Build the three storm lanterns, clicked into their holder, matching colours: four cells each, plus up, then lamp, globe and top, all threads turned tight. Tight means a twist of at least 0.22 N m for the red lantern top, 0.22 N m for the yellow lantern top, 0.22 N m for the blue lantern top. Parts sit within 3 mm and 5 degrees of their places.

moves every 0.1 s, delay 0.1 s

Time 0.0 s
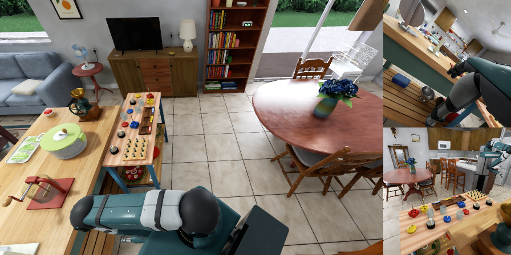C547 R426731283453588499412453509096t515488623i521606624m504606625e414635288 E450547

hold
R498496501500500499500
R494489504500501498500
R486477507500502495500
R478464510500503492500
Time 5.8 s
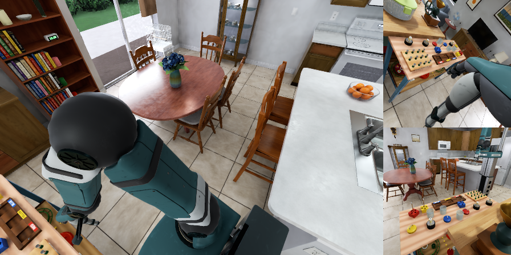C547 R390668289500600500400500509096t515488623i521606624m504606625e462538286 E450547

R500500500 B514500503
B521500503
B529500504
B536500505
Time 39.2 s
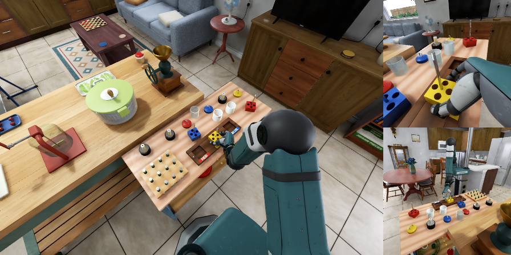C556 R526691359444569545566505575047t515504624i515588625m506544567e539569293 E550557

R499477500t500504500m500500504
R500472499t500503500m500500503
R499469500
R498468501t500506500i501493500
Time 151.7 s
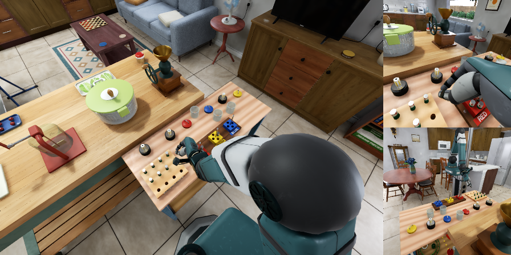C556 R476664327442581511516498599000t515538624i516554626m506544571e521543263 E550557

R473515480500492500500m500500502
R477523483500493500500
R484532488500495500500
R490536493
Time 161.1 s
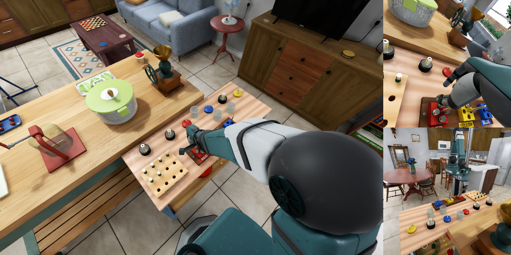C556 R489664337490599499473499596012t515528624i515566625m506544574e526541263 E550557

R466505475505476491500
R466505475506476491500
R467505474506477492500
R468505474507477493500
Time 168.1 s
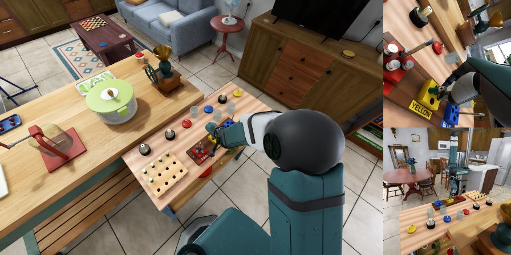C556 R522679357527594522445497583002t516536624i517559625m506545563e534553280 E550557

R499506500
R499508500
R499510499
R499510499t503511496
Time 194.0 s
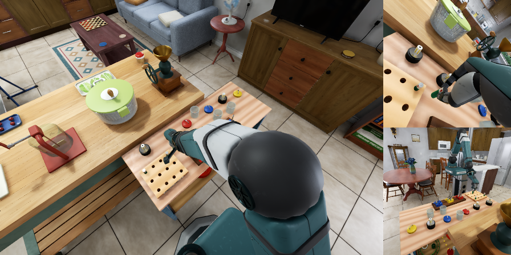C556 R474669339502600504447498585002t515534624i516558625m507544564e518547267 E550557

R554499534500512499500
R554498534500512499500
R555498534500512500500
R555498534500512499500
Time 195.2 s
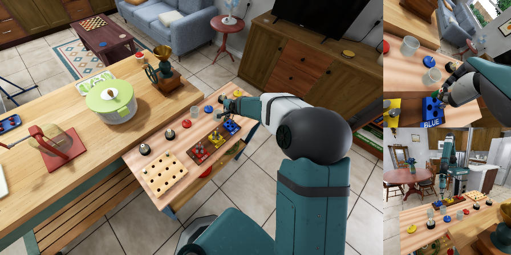C556 R539669382505600500492500600003t515534624i516558625m507545563e543559286 E550557

R507506503501501500500
hold
R501500500
hold
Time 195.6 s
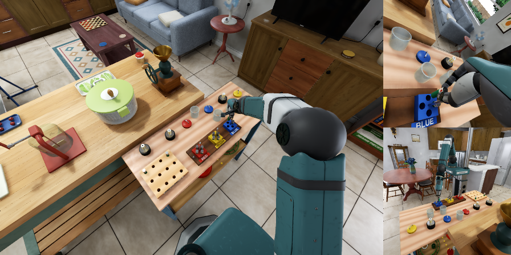C556 R543672384505600501495500600003t515534624i516558625m507545563e545562288 E550557

R500501500
R500505500
R500510499
R501512499
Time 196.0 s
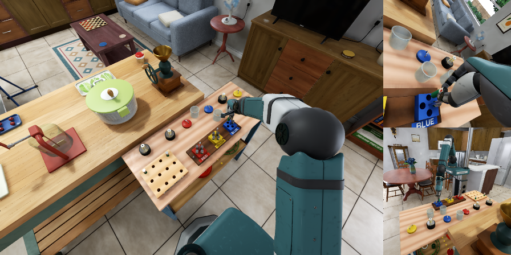C556 R543673384505600501495499600003t515534624i516558625m507545563e545562289 E550557

R501512499501500500500
R501508500
R500505500
R500505500
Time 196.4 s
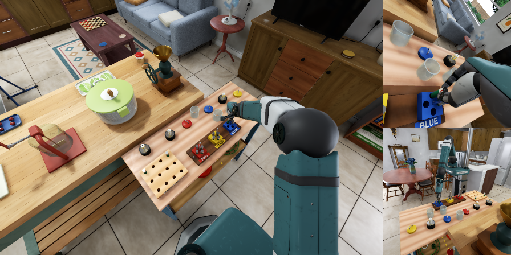C556 R544678384505600502495499600003t515534624i516558625m507545563e545565290 E550557

R500505500
R500503500
hold
hold
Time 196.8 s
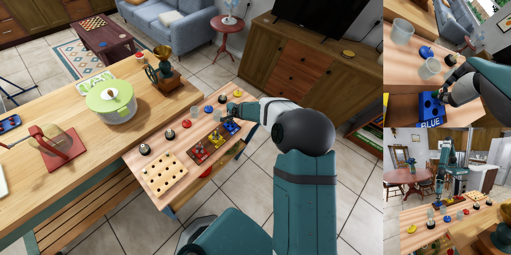C556 R544679384505600502495499600003t515534624i516558625m507545563e545566291 E550557

R500503499
R500506499
R500509499
R500510500
R500509500
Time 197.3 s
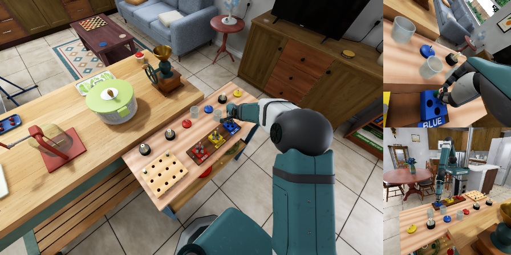C556 R544682384505600502495499600003t515534624i516558625m507545563e545567292 E550557

R500507500t501508498i501492498
R500504500t500503499i500497499
Rt500499500i500501500
Rt500497500i500503500
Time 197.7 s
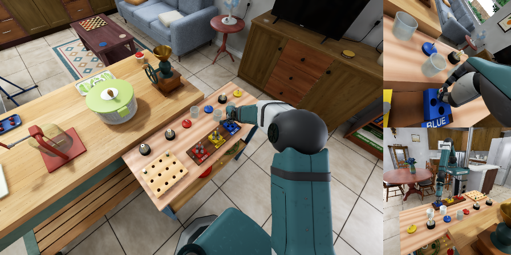C556 R543685384505600502495499600003t515534624i516558626m507545563e545569293 E550557

R500499500t500497500i500503500
R500493500
R500485499t500499500i499503500m500499503
R497475497500499500500m500499504
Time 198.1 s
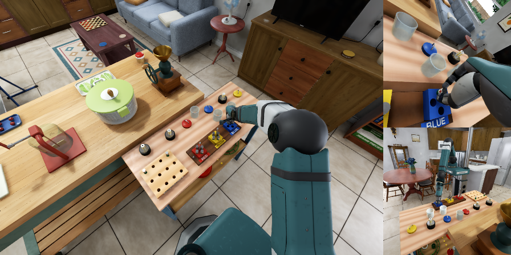C556 R543684384505600502495499600008t515530624i516561626m507545563e545569293 E550557

R491469495500497499500m500499508
R478470488500492497500
R466474480500488495500t500498500i500502500
R455482474501484494500m500500502
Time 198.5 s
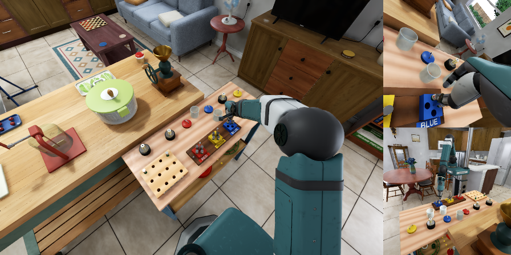C556 R539672381507600502489498599009t515530624i515564626m507543570e543560287 E550557

R449490470502481493500m500500502
R446495468502480493500m500500502
R444497467503479493500m500500502
R443497467504479493500
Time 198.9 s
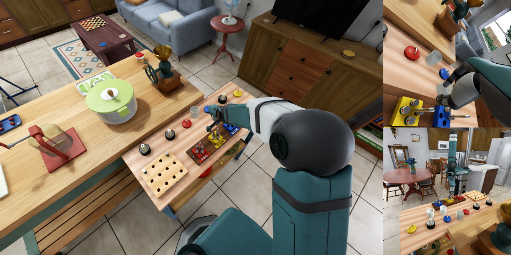C556 R519667369516598509462498593011t515528624i515566626m507543572e534552278 E550557

R443497467504479494500
R444497467504479494500
R444498466505478494500
R444499465506478494500
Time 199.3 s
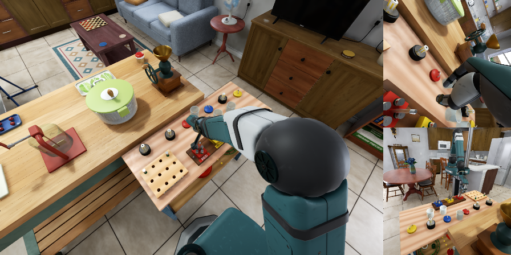C556 R495665355521595521434498576011t515528624i515566626m507543574e525547271 E550557

R444500466507478495500
R448507468507480496500
R454516471507482497500
R464528477505486498500
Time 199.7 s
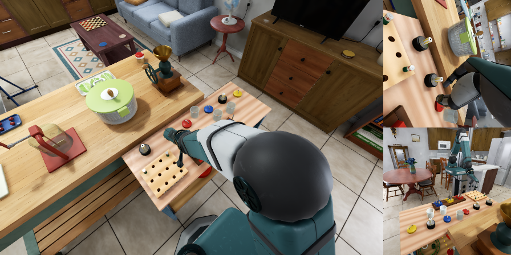C556 R473666342519591538414498550011t515528624i515566626m507543574e516546266 E550557

R475536484503491499500
R485536491502495500500
R493532496501498500500
R498524498
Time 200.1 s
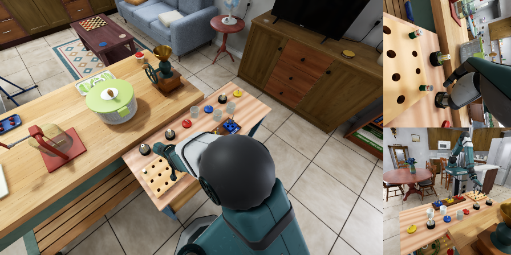C556 R462679335516588546407497536011t515528624i515566626m507543574e507555270 E550557

R499517499
R499509499
hold
hold
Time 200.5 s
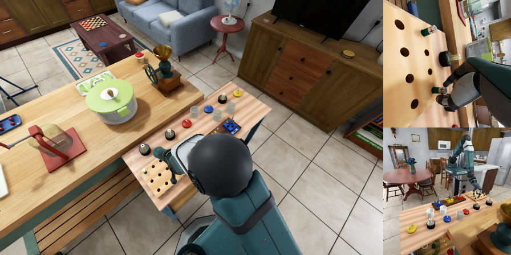C556 R461687334515587546407497536011t515528624i515566626m507543574e504560274 E550557

hold
Rt500504500i500494500
hold
Rt501504500i501494500
Rt500504500i501493500
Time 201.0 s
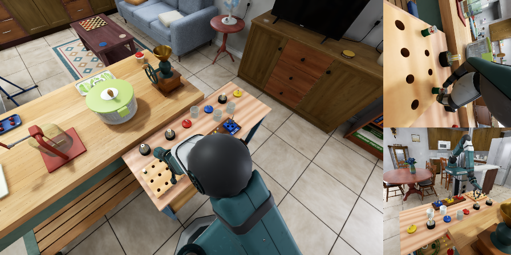C556 R461687334515588546407497536007t515531624i515562626m507543574e503560274 E550557

Ri501494500
Rt500501500i500497499
Rt501505498i501494497m500500499
Rt501510497i501491496m500500497
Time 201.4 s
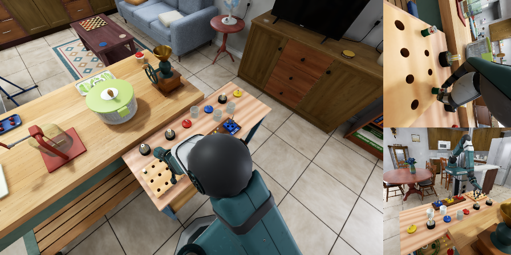C556 R461687334515587546407497536004t515532625i516558626m507543574e503560274 E550557

R501496500i501490496
R501489500t501511497i502490497m500500497
R502479500m500500497
R503469501m500500497
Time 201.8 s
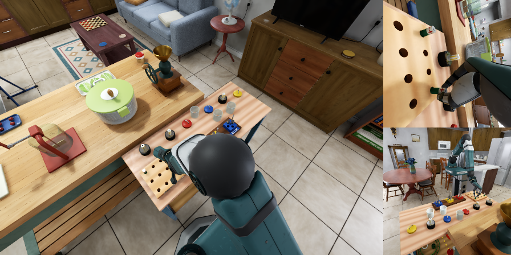C556 R461685334515587546407497536002t515533624i516557625m507544571e504559273 E550557

R510464505500502500500t501510497m500500497
R521465510500505500500
R532471517500507500500m500500497
R542479522500510500500
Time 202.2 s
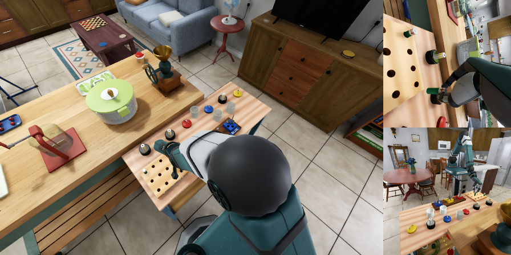C556 R466671337517587546408497539002t515533624i517557626m507544567e512549267 E550557

R549486526500511500500m500500497
R553492528500512499500
R554495529500512499500
R555496529500512500500m500501499
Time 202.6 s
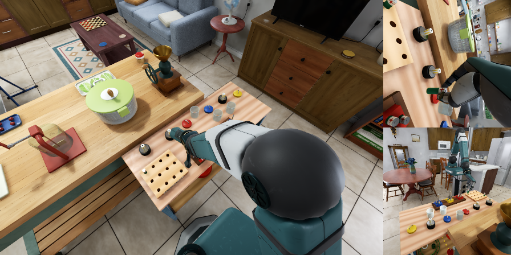C556 R485664347524587542415497553002t515533624i517557626m507544564e521545267 E550557

R555496529500512500500
R556496528500512500500
R556496528500512500500
R556496528500511500500
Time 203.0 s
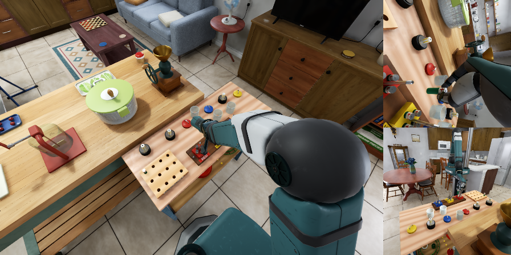C556 R512662361532588536428497570003t515533624i517557626m507545563e532546272 E550557

R554498527500511499500
R552502526501510499500
R546510523501509500500
R537518518500507500500
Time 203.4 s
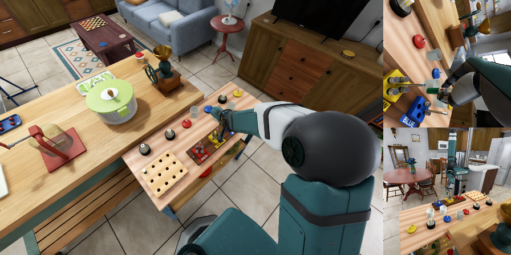C556 R534663372537588531440497580003t515533624i517557626m507545563e540550278 E550557

R525522512500504499500
R512519506
R504513502501501500500
hold
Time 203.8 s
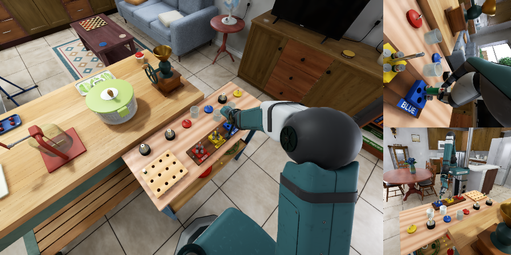C556 R542670377539587528444498583003t515533624i517557626m507545563e542555283 E550557

R501501499
hold
hold
R500505501501500500500
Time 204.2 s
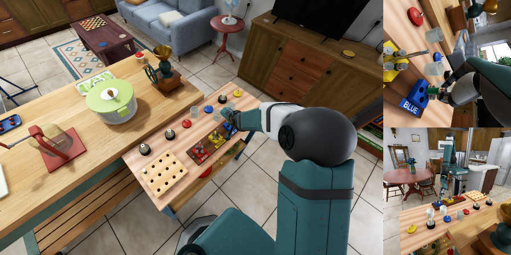C556 R543672377539587529445497584003t515533624i517557626m507545563e542556284 E550557

R500510501
R500513501502500500500t502510497
R500511501
R500508500
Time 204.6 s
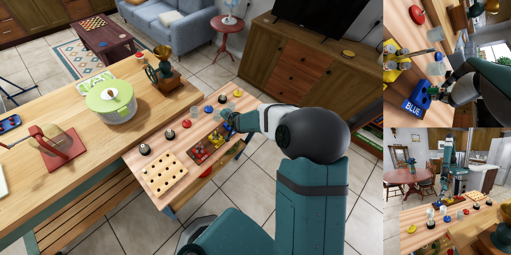C556 R543676377539587530445496583003t515533624i517557626m507545563e542559286 E550557

R500505500
R500505500
R500505500
hold
